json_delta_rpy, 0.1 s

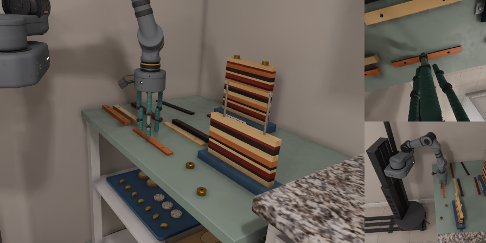R 461 84 46, 0 0 -100, 77 -63 0, 44. Base. Camera 312 -924 442, 24 91 -34, 97 -23 5

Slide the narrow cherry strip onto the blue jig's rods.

{"arm": {"position": {"x": 0.7, "y": -0.3, "z": -0.1}}}
